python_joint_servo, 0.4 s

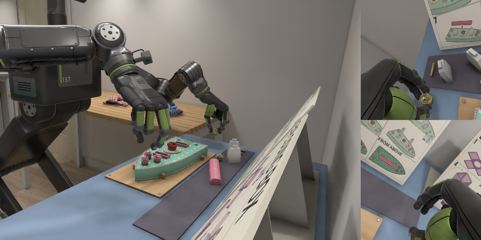R joints 92 54 -85 102 -119 77 -119, 557 -263 930, -1 0 -100, 98 -19 -1, 29, tips 15 25 124, 24 69 126, 7 69 125, -10 40 66, -21 39 59. L joints 61 20 -51 87 21 -103 70, 598 150 860, 1 -1 -100, -86 -51 0, 14, tips 15 -30 124, 24 -60 126, 6 -58 125, -10 -40 60, -21 -40 54. Torso joints 330. Base. Camera 809 -706 1104, -37 90 -24, 92 39 6
right.servo_j([1.603, 0.941, -1.484, 1.787, -2.084, 1.349, -2.070])
right.gripper.move(0.029)
right.move_thumb(0.015, 0.025, 0.124)
right.move_index(0.024, 0.069, 0.126)
right.move_middle(0.007, 0.069, 0.125)
right.move_ring(-0.010, 0.040, 0.066)
right.move_little(-0.021, 0.039, 0.059)
left.servo_j([1.064, 0.350, -0.897, 1.520, 0.366, -1.797, 1.217])
left.gripper.move(0.014)
left.move_thumb(0.015, -0.030, 0.124)
left.move_index(0.024, -0.060, 0.126)
left.move_middle(0.006, -0.058, 0.125)
left.move_ring(-0.010, -0.040, 0.060)
left.move_little(-0.021, -0.040, 0.054)
torso.move(0.330)
base.move(0.000, 0.000, 0.000)

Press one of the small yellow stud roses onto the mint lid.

right.servo_j([1.602, 0.940, -1.485, 1.786, -2.085, 1.347, -2.070])
right.move_index(0.024, 0.069, 0.125)
right.move_middle(0.006, 0.069, 0.125)
left.servo_j([1.088, 0.337, -1.055, 1.791, 0.461, -2.012, 1.478])
left.gripper.move(0.000)
left.move_thumb(0.017, -0.046, 0.119)
left.move_index(0.022, -0.050, 0.122)
left.move_middle(0.006, -0.051, 0.122)
left.move_ring(-0.010, -0.041, 0.057)
left.move_little(-0.021, -0.041, 0.051)
